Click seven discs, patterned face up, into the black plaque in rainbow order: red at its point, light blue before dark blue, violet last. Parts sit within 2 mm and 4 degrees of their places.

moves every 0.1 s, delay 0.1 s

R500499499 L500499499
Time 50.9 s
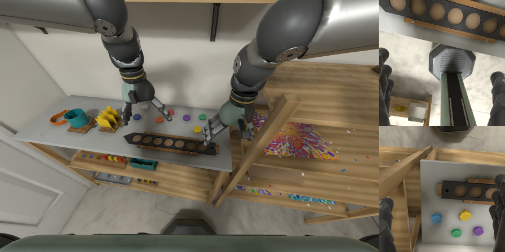C547 R533581315500600501400500500126t500425645i523574647m500574647r477574647e600493285 L464577333501600499600499499126t500576645i523426647m500426647r477426647e406489285

R500506504t500503500i500496500m500496500r500496500
R501515511t500507500i500493500m500493500r500493500
R502525520t500510500i500491500m500491500r500491500 L500500499
R502532527t500510500i500490500m500490500r500490500
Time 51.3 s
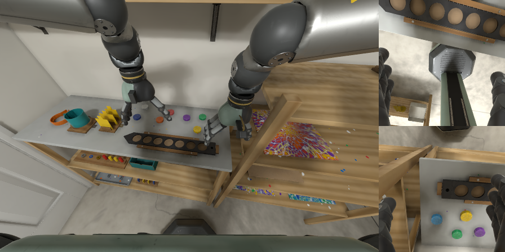C547 R533587321500600500400500501117t500431646i523566647m500566647r477566647e599496289 L464577333501600499600499499126t500576645i523426647m500426647r477426647e406489285

R502533526t500509500i500490500m500490500r500490500
R502527521500500500500t500507499i500490499m500490499r500490499e492513516
R502516512t500506499i500489499m500489499r500489499
R501505503t500506500i500489500m500489500r500489500
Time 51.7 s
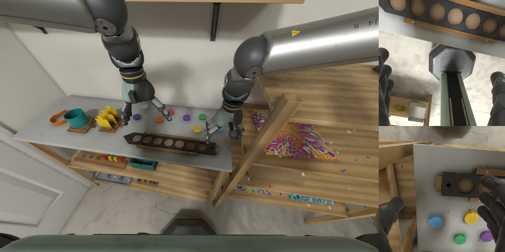C547 R534599330500600499400500500094t500441645i523553646m500553646r477553646e596501296 L464577333501600499600499499126t500576645i523426647m500426647r477426647e406489284

R500500499t500507500i500489500m500489500r500489500
Rt500508499i500494500m500494500r500494500
Rt500509499i500495500m500495500r500495500
Rt500510500
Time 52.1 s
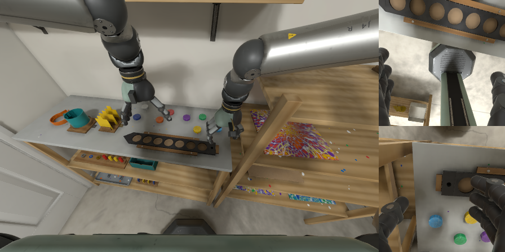C547 R534599330500600500400500500077t500449645i523544646m500544646r477544646e596501296 L464576333501600499600499499126t500576645i523426647m500426647r477426647e406489285

R500499499t500502500i500497500m500497500r500497500
R500498498t500512500i500492500m500492500r500492500
Rt500501500i500500501m500500501r500500501
Rt500503500i500502500m500502500r500502500
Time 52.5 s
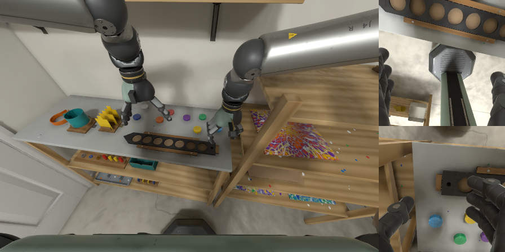C547 R534599330500600500400500500064t500457645i523539647m500539647r477539647e596501296 L464577333501600499600499499126t500576645i523426647m500426647r477426647e406489285

hold
hold
hold
B501505499
B503513497
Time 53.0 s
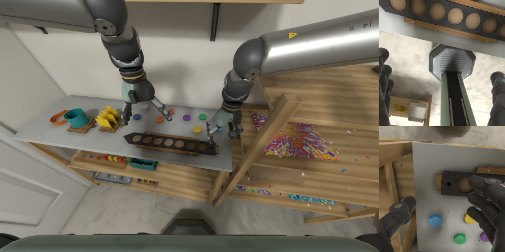C547 R534599330500600500400500500068t500456645i523542647m500542647r477542647e595501296 L464577333501600499600499499126t500576645i523426647m500426647r477426647e405489285

B505523495
B507531494
B509539493
B511546491
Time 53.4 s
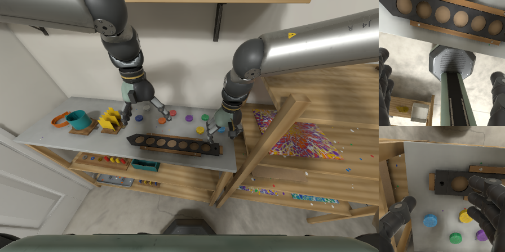C547 R533599330500600500400500500068t500456645i523542647m500542647r477542647e594501297 L464576333500600499600500499126t500576645i523426647m500426647r477426647e405489285

B513552489
B514556488
B515562488
B515565487
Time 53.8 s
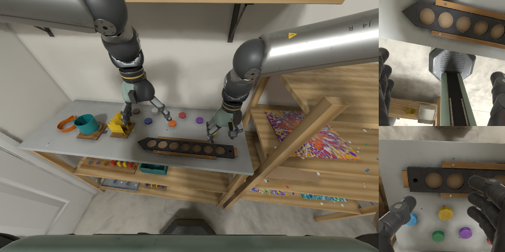C547 R534599330500600500400500500068t500456645i523542647m500542647r477542647e596501296 L464576333501600499600499499126t500576645i523426647m500426647r477426647e406489285

R497499499 B516567486
B517569486
B516568487
B516567487
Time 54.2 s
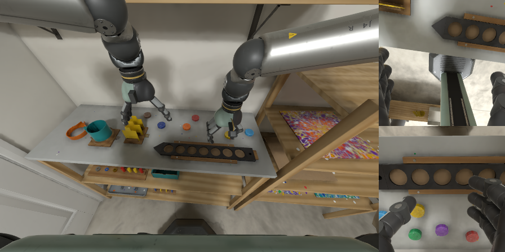C547 R534599330500600500400500500068t500456645i523542647m500542647r477542647e592501297 L464577333501600499600499499126t500576645i523426647m500426647r477426647e402489286

B515563487
B515560487
B513555489
B512550490
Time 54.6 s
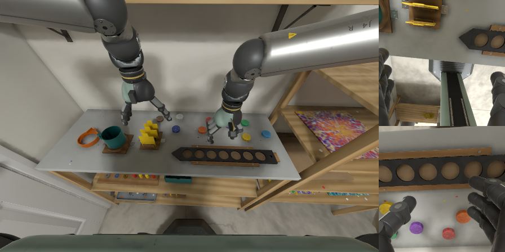C547 R534599330500600500400500500068t500456645i523542647m500542647r477542647e594501296 L464577333501600499600499499126t500576645i523426647m500426647r477426647e404489286

B510542491
B508535493
B506527495
B504519496
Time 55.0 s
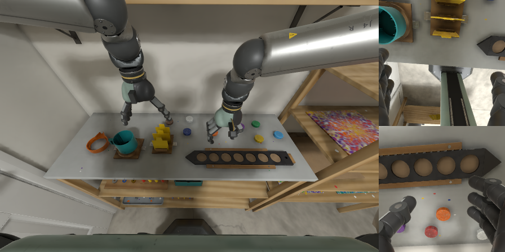C547 R534599330501600500400501500068t500456645i523542647m500542647r477542647e596501296 L465577332501600499600499499126t500576645i523426647m500426647r477426647e406489285

B503510498
hold
hold
hold
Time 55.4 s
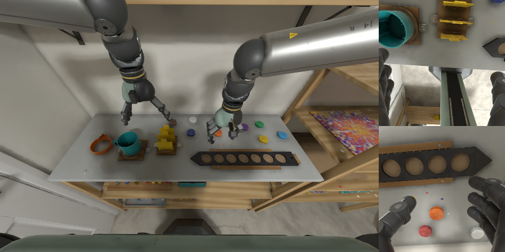C547 R534599330500600500400500501068t500456645i523542647m500542647r477542647e597501296 L465577333501600499600499499126t500576645i523426647m500426647r477426647e407489285

hold
hold
R503505507500493500500
R508512517500485500500
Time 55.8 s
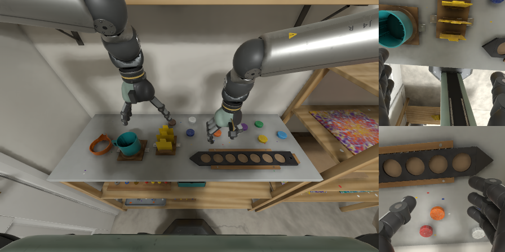C547 R534599330500600500400500499068t500456645i523542647m500542647r477542647e596502297 L464577333501600499600499499126t500576645i523426647m500426647r477426647e406489285

R511518525500478500500
R513521530500473500500
R515521533501471500500
R515520533501471501500e497519514
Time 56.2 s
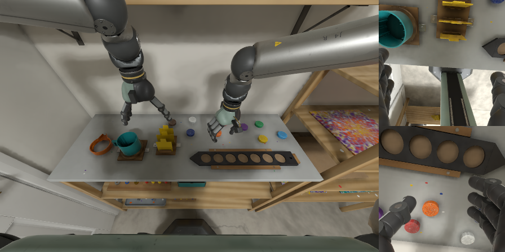C547 R539607342501600499406500465068t500456645i523542647m500542647r477542647e593506301 L464577333501600499600499499126t500576645i523426647m500426647r477426647e406489285

R514519533501470501500e499526516
R515519533501470500500e498528516
R515517533501470500500e493523515
R514516534501470500500e490521514
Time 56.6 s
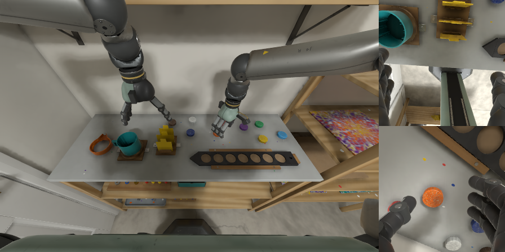C547 R545616357500600500430500428068t500456645i523542647m500542647r477542647e593516307 L464576333501600499600499499126t500576645i523426647m500426647r477426647e406489285

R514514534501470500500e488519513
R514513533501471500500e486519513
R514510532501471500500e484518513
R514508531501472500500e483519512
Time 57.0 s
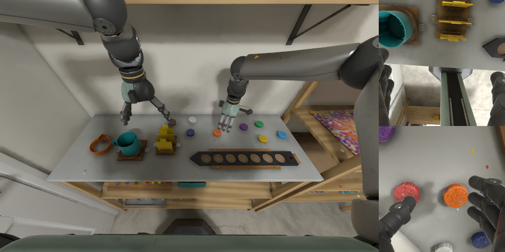C547 R552622372500600499468499405068t500456645i523542647m500542647r477542647e587524312 L464576332501600499600499499126t500576645i523426647m500426647r477426647e406489284

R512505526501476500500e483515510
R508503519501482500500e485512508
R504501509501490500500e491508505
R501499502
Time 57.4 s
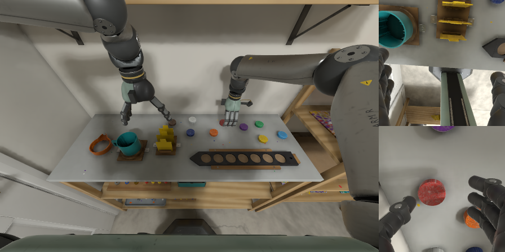C547 R556624382500600500499500400068t500456645i523542647m500542647r477542647e582529315 L464577332501600499600499499126t500576645i523426647m500426647r477426647e406489284

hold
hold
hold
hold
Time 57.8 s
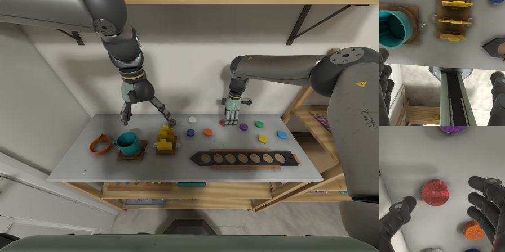C547 R556624383500600500500500400068t500456645i523542647m500542647r477542647e582529315 L464576332501600499600499499126t500576645i523426647m500426647r477426647e406489284

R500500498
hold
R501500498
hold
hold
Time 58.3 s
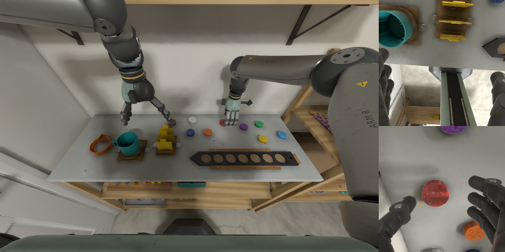C547 R556625383500600500500500400068t500456645i523542647m500542647r477542647e583529315 L464576332501600499600499499126t500576645i523426647m500426647r477426647e406489284

hold
R494504504t500503500i500496500m500496500r500496500
R490510508t500507500i500493500m500493500r500493500
R491515507t500510500i500490500m500490500r500490500
R496516503t500512500i500489500m500489500r500489500
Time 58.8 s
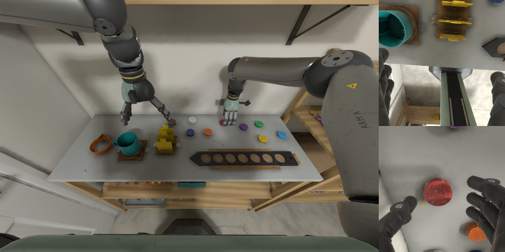C547 R554628385500600500500500400060t500460645i523538647m500538647r477538647e578533317 L464576332501600499600499499126t500576645i523426647m500426647r477426647e406489285

R499515499t500502500i500499500m500499500r500499500
R501513498t500508498i500496499m500496499r500496499
R501508499t500502500i500498500m500498500r500498500e497514503
R500503499t500501500i500499500m500499500r500499500
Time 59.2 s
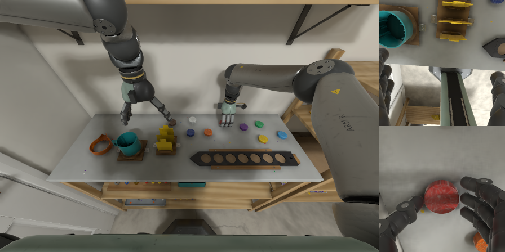C547 R553634386500600500500500400045t500468644i523531646m500531646r477531646e577537318 L464576332501600499600499499126t500576645i523426647m500426647r477426647e406489284

Rt500506499i500498500m500497500r500498500
Rt500513497i500495499m500493499r500495499
Rt500516496i500493499m500491499r500493499
Rt500513497m500490498
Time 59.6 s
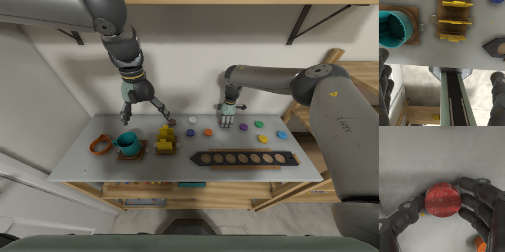C547 R553635386500600500500500400043t500471644i523529646m500532647r477529646e578538318 L464576332501600499600499499126t500576645i523426647m500426647r477426647e406489284

R500497498i500495499m500486497r500495499
R500487498t500509498m500488498
R499477497t500507499i500499500m500489498r500497500
R493475485t500506499i500501501m500490499r500498500
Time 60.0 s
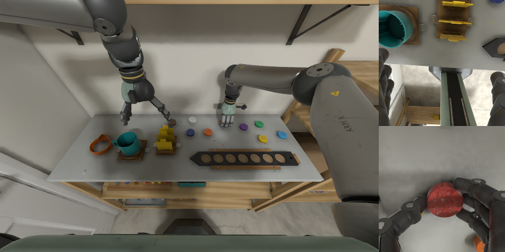C547 R553631386500600500500500400042t500473644i523523645m500533647r477525646e578535317 L464576332501600499600499499126t500576645i523426647m500426647r477426647e406489284

R486478472t500505499m500491499r500499500
R481487462t500503499i500502500r500501500
R478495457t500502499i500502500m500493498
R476499455t500502500m500493499r500502501
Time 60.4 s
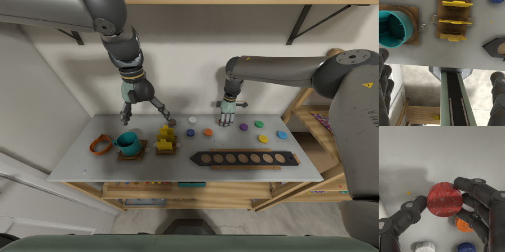C547 R548624376500600501500501400043t500472644i523524646m500533647r477525646e585530315 L464576332501600499600499499126t500576645i523426647m500426647r477426647e406489284

R476499455m500492498r500501500
R476499455t500505499i500499500m500491498r500499500
R477499456t500506499
R477499455m500492499e500496499
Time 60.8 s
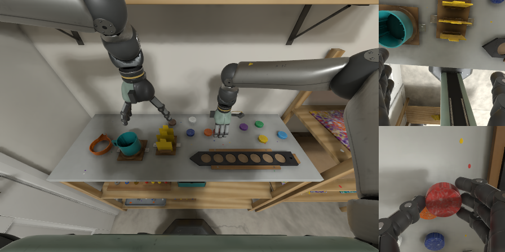C547 R536624355500600501500501400043t500471645i523525646m500531647r477526646e592529312 L464576332501600499600499499126t500576645i523426647m500426647r477426647e406489285

R476499454e494487499
R476499456e491487500
R478499457t500504499i500501500m500493499e491493501
R482499465r500501500
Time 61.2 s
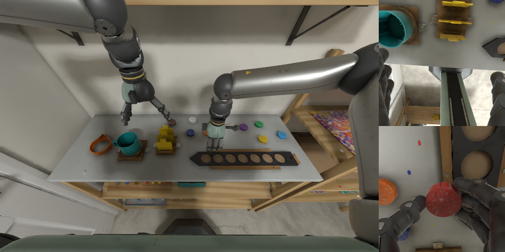C547 R526625336500600501500501400043t500471645i523524646m500532647r477525646e590524312 L464577333501600499600499499126t500576645i523426647m500426647r477426647e406489285

R487499474t500503499m500494499
R494499486i500501500
Rm500492499
Rt500505499r500499500
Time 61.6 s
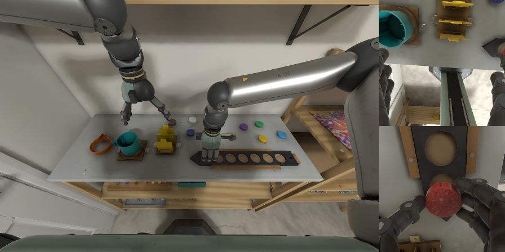C547 R521624327500600501500501400043t500471645i523525646m500532647r477526646e588524312 L464576333501600499600499499126t500576645i523426647m500426647r477426647e406489285

Rt500506499i500499500
R500501499m500492498
R500506499
R500511499m500493499
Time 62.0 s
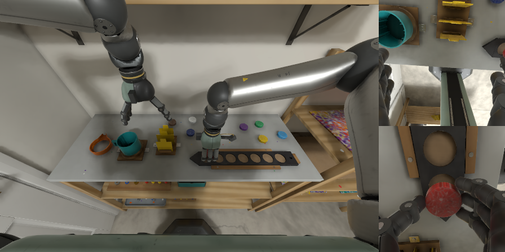C547 R521624327500600500500500400043t500471645i523525646m500531647r477525646e588524312 L464576333501600499600499499126t500576645i523426647m500426647r477426647e406489285

R500514499t500505499
R500513499t500504499
R500511499i500501500m500493499
R500509499t500503500r500501500
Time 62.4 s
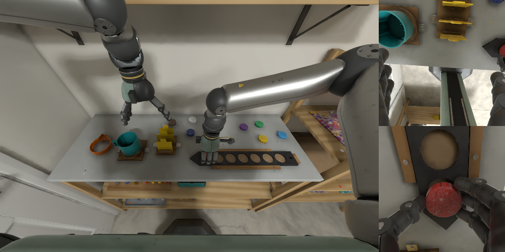C547 R521631327500600500500500400043t500471645i523525646m500532647r477525646e587528314 L464576333501600499600499499126t500576645i523426647m500426647r477426647e406489285

R500505499
hold
Rt500504499
hold
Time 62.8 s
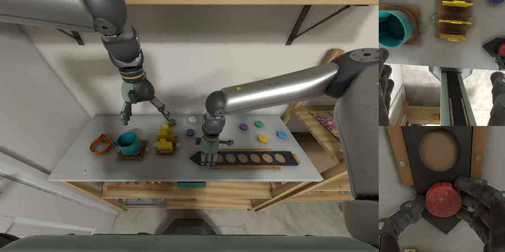C547 R521632327500600500500500400043t500471645i523526646m500532647r477526646e587529314 L464576333501600499600499499126t500576645i523426647m500426647r477426647e406489285

Rt500503499m500495499
R501500499t500501500m500498500
R501498499t500499500m500501500
Ri500501500r500501500
R500497499t500499500i500502500m500501500r500502500
R500493499t500498500i500502500m500501500r500502500
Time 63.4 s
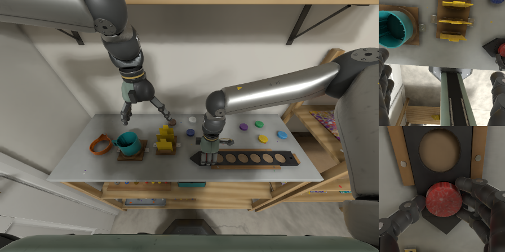C547 R521632327500600500500500400046t500470645i523526646m500533647r477526646e587529314 L464576333501600499600499499126t500576645i523426647m500426647r477426647e406489285

R500490499t500496500i500504500m500503500r500504500
R500490503t500493500i500507500m500506500r500508500
R500492508t500491500i500511501m500509500r500511500
R500494515t500490500i500512501m500509500r500511500
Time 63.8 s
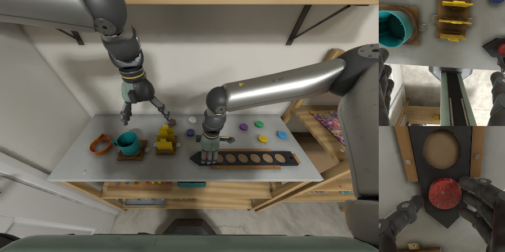C547 R521628329500600500500500400057t500464645i523533646m500539647r477534646e587527313 L464576333501600499600499499126t500576645i523426647m500426647r477426647e406489285

R500497521m500505499r500508500
R500501519
R500505513m500499500
R500507506
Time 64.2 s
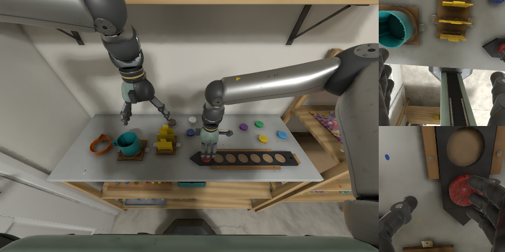C547 R521628336500600500500500400068t500458645i523541647m500543646r477541646e586527314 L464576333501600499600499499126t500576645i523426647m500426647r477426647e406489285

R500509501
R500511498m500499500
R500514498e496507503
R500514499e498504502
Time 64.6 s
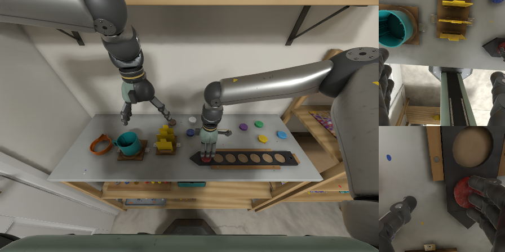C547 R521630337500600499500499400067t500457645i523541646m500542646r477541646e584529316 L464576333501600500600499499126t500576645i523426647m500426647r477426647e406489286

Rr500502501e499506502
R501513499i500501501
hold
R501510498r500502502
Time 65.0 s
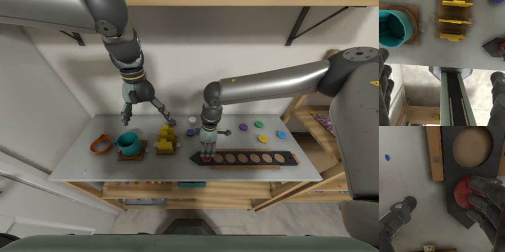C547 R521631338500600497501497400068t500457645i523542646m500543646r477541646e584529316 L464577333501600499600499499126t500576645i523426647m500426647r477426647e406489286

R502497499i500501502m500498502
R504484503
R512482516m500499501
R521488529i500499500m500500499r500499500
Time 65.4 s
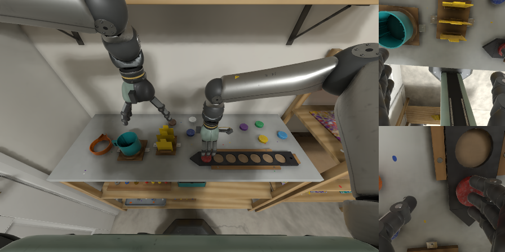C547 R524626340500600499500499400067t500457645i523543647m500541647r477543648e586526313 L464577333501600499600499499126t500576645i523426647m500426647r477426647e406489285

R526496536i500499499r500499499
R526500537
R526502537e498501501
R524501534
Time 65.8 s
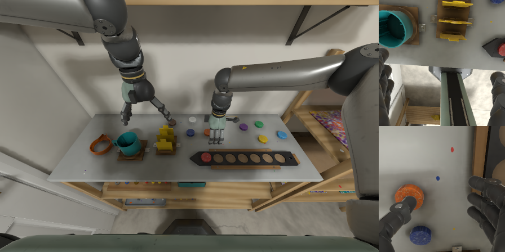C547 R535626356500600500500500400067t500457645i523542647m500542646r477542647e588526313 L464577333501600499600499499126t500576645i523426647m500426647r477426647e406489285

R519499527
R514500519
R507500510
hold
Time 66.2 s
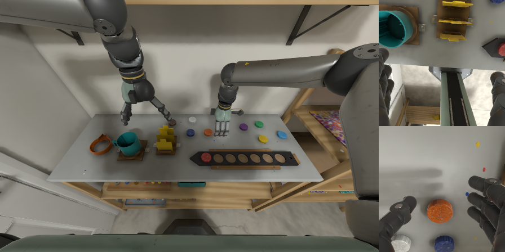C547 R541626366500600500500500400067t500457645i523542646m500542646r477542647e587527313 L464577332501600499600499499126t500576645i523426647m500426647r477426647e406489285

hold
hold
R487498500
R475497501
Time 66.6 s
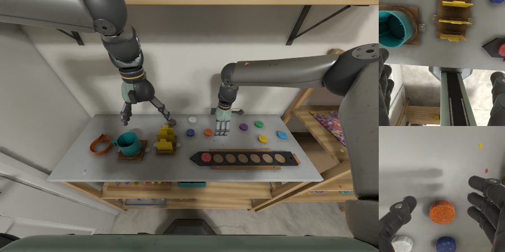C547 R539626366500600500500500400067t500457645i523542646m500542646r477542647e585527314 L464577332501600499600499499126t500576645i523426647m500426647r477426647e406489285

R469499501
R471500502
R482500501
R495500499
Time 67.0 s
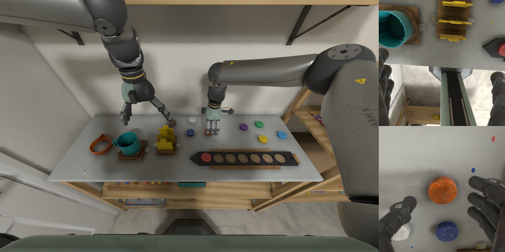C547 R528626367500600500500500400067t500457645i523542646m500542646r477542647e577528316 L464577332501600499600499499126t500576645i523426647m500426647r477426647e406489284

hold
hold
hold
hold
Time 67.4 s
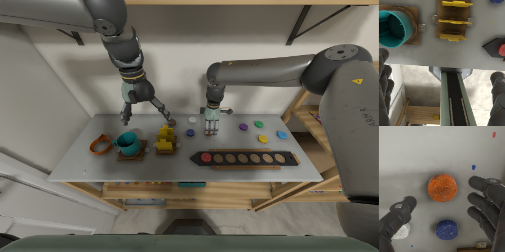C547 R528626367500600500500500400067t500457645i523542646m500542646r477542647e577528317 L464577332501600499600499499126t500576645i523426647m500426647r477426647e406489285

R500507499t500503500i500496500m500496500r500496500
R500515499t500507500i500493500m500493500r500493500
R501517498t500510500i500490500m500490500r500490500
R501515498t500512500i500489500m500489500r500489500
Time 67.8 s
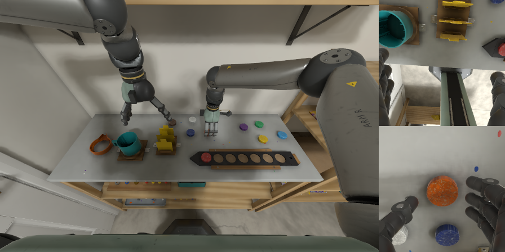C547 R528631367500600500500500400056t500462645i523536647m500536646r477536647e577531317 L464577332501600499600499499126t500576645i523426647m500426647r477426647e406489285

R501510499t500502500i500499500m500499500r500499500
R500506499t500507499i500496500m500496500r500496500
R500503499t500503500m500498500
Rt500504500i500495500m500495500r500495500
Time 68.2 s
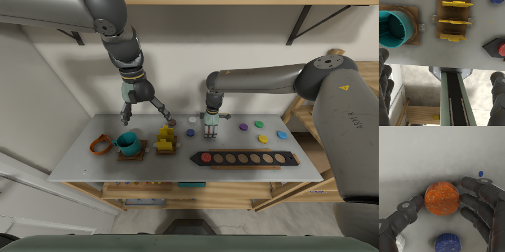C547 R528634367500600500500500400045t500468645i523530647m500531646r477531647e577533318 L464577332501600499600499499126t500576645i523426647m500426647r477426647e406489285

R500500499t500505499i500498500m500498500r500498500
Rt500511497i500496499m500494499r500496499
Rt500515495i500495498m500492498r500495498
Rt500513497i500496499
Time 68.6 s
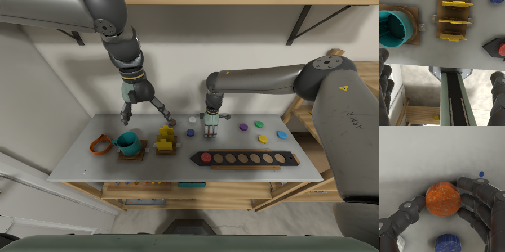C547 R528635367500600500500500400042t500472644i523526646m500532647r477526646e577534318 L464577332501600499600499499126t500576645i523426647m500426647r477426647e406489285

R500497498i500496500m500488498r500496500
R500486498t500509498i500498500m500486498r500497500
R501474495t500508498i500499500m500489498
R505474479t500506499i500501500m500491499r500498500e514481492
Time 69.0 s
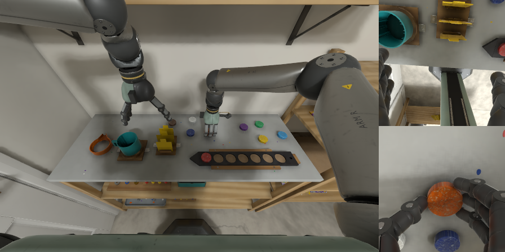C547 R528629366500600500500500400042t500473644i523523645m500533647r477525646e578530317 L464577332501600499600499499126t500576645i523426647m500426647r477426647e406489284

R509482460t500505499r500499500
R511491450t500503500i500502501m500492499r500501500
R512496446
R512499445t500503500i500502501m500493499
